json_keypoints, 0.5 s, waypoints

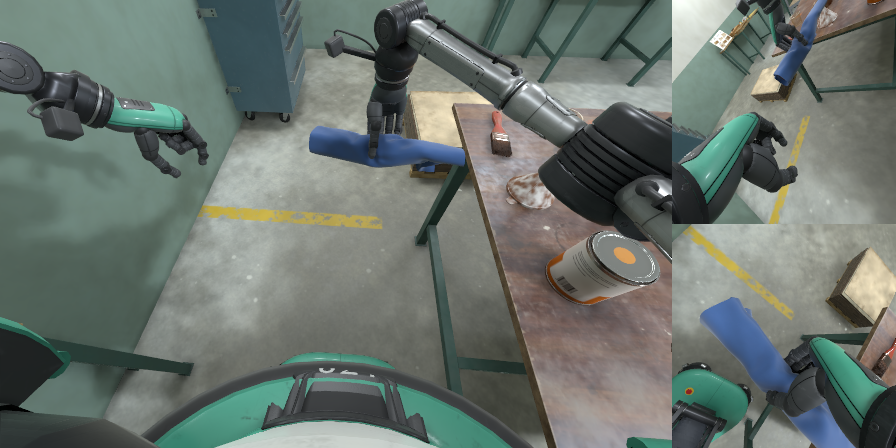R 552 -48 153, -57 1 -82, 82 -2 -57, 25, tips 20 19 125, 20 62 127, 3 56 127, -12 54 122, -28 52 110. L 445 304 193, -1 0 -100, -70 72 0, 20, tips 15 -22 124, 16 -72 125, 6 -43 74, -10 -41 66, -21 -39 60. Base. Head 4 52. Camera 111 5 526, 55 4 -84, 6 -100 -1
{"right": {"points": [620.5, -48.8, 251.8, 533.6, -47.0, 166.0, 570.7, -48.0, 140.3], "thumb": [20.4, 19.0, 124.6], "index": [20.2, 61.8, 126.8], "middle": [3.3, 56.5, 126.6], "ring": [-12.5, 54.5, 121.7], "little": [-28.3, 51.9, 109.8]}, "left": {"points": [445.7, 304.2, 313.1, 430.4, 318.2, 193.2, 458.6, 289.2, 193.1], "thumb": [14.6, -22.1, 123.8], "index": [15.6, -71.7, 125.2], "middle": [6.0, -43.5, 74.1], "ring": [-9.9, -40.6, 66.0], "little": [-21.4, -39.1, 59.7]}, "base": [0.0, 0.0, 0.000], "head": [0.064, 0.903]}

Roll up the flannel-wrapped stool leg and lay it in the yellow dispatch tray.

{"right": {"points": [619.7, -48.6, 252.7, 538.7, -46.9, 162.8, 564.2, -47.6, 145.2], "thumb": [18.3, 53.8, 114.2], "index": [19.8, 39.7, 118.7], "middle": [4.5, 45.0, 121.5], "ring": [-11.9, 50.6, 120.2], "little": [-27.9, 50.8, 109.3]}, "left": {"points": [444.7, 304.1, 313.7, 429.6, 318.1, 193.8, 457.7, 289.1, 193.6], "thumb": [14.6, -22.2, 123.9], "index": [15.2, -71.2, 125.1], "middle": [5.9, -43.6, 74.1], "ring": [-9.9, -40.7, 66.2], "little": [-20.8, -39.7, 58.0]}, "base": [10.7, 0.0, 0.000]}
